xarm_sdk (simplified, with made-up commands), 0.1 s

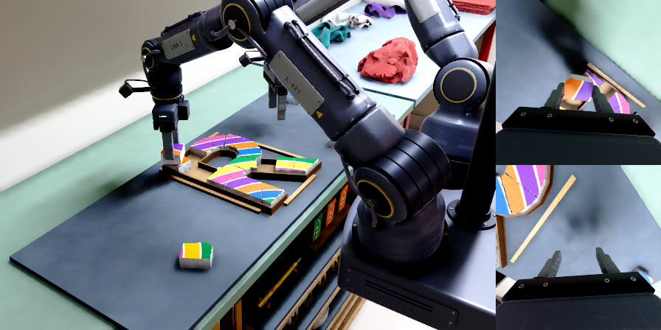R 525 -222 79, 0 0 -100, 74 -67 0, 67. L 608 109 94, 0 0 -100, 51 -86 0, 53. Base. Camera -104 866 675, 47 -71 -52, -83 -55 -1
right.set_servo_cartesian([524.9, -222.2, 78.8, -179.8, 0.0, 48.0])
right.set_gripper_position(519)
left.set_servo_cartesian([608.0, 109.1, 93.8, -179.9, 0.1, 30.6])
left.set_gripper_position(406)
base.move(0.0, 0.0, 0.0)

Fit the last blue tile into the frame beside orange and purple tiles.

right.set_servo_cartesian([538.5, -287.7, 78.7, -179.9, -0.2, 35.6])
left.set_servo_cartesian([609.4, 85.6, 94.1, -180.2, -0.3, 49.2])
left.set_gripper_position(377)
base.move(0.1, 0.1, 0.0)
